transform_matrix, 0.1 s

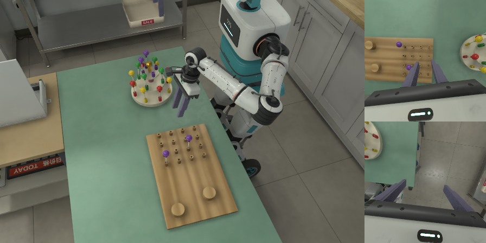R 370 -420 231, 0 0 -100, 0 -100 0, 128. L 462 271 193, 27 3 -96, 13 -99 0, 40. Base. Camera 676 1048 1148, -18 -59 -79, -96 29 0
right matrix: 1.000 0.000 0.000 0.370 0.000 -1.000 0.002 -0.420 0.000 -0.002 -1.000 0.231; gripper: 0.128
left matrix: 0.952 0.135 0.273 0.462 0.131 -0.991 0.033 0.271 0.275 0.004 -0.961 0.193; gripper: 0.040
base: 0.000 0.000 0.000

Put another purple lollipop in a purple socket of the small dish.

right matrix: 1.000 0.000 0.000 0.370 0.000 -1.000 0.000 -0.420 0.000 0.000 -1.000 0.232
left matrix: 0.938 0.240 0.251 0.448 0.231 -0.971 0.066 0.319 0.260 -0.004 -0.966 0.173
